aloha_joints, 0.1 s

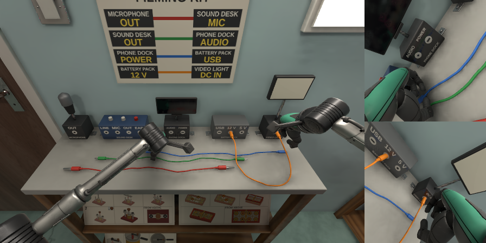R joints 36 60 -33 108 33 -74 29, 540 -355 81, 3 -28 -96, 100 0 3, 6, tips 17 31 107, 18 62 108, 7 43 74, -10 40 66, -21 39 60. L joints 41 20 -48 94 4 -83 36, 557 104 -2, 4 28 -96, -100 9 -2, 6, tips 18 -32 107, 18 -63 108, 6 -43 74, -10 -40 66, -22 -39 60. Torso joints 281. Base. Head 0 34. Camera 127 0 497, 78 0 -63, 0 -100 0
[0.707, 0.358, -0.846, 1.646, 0.063, -1.455, 0.623, 0.07, 0.018, -0.032, 0.107, 0.018, -0.063, 0.108, 0.006, -0.043, 0.074, -0.010, -0.040, 0.066, -0.022, -0.039, 0.060, 0.633, 1.041, -0.573, 1.880, 0.582, -1.287, 0.498, 0.07, 0.017, 0.031, 0.107, 0.018, 0.062, 0.108, 0.007, 0.043, 0.074, -0.010, 0.040, 0.066, -0.021, 0.039, 0.060, 0.281, 0.000, 0.000, 0.000, 0.001, 0.593]

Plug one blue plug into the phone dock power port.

[0.706, 0.356, -0.847, 1.642, 0.062, -1.452, 0.624, 0.06, 0.018, -0.033, 0.106, 0.018, -0.061, 0.108, 0.006, -0.043, 0.075, -0.010, -0.040, 0.066, -0.021, -0.039, 0.060, 0.634, 1.040, -0.573, 1.878, 0.582, -1.287, 0.497, 0.07, 0.017, 0.031, 0.107, 0.018, 0.062, 0.108, 0.006, 0.044, 0.073, -0.010, 0.040, 0.066, -0.021, 0.039, 0.059, 0.281, 0.000, 0.000, 0.000, 0.001, 0.591]
